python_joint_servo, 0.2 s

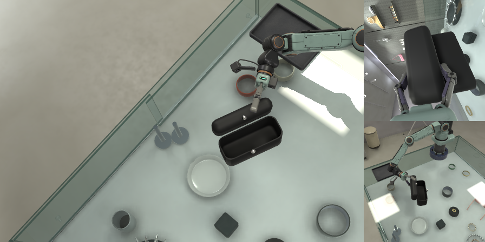R joints 101 101 52 44 -65 67 28, 259 -405 108, 92 39 -9, -5 -12 -99, 69. Camera 602 -122 1256, -17 -33 -93, -66 74 -15
arm.servo_j([1.769, 1.770, 0.904, 0.776, -1.141, 1.173, 0.485])
arm.gripper.move(0.069)

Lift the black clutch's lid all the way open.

arm.servo_j([1.760, 1.933, 1.209, 0.645, -0.980, 1.411, 0.514])
arm.gripper.move(0.059)
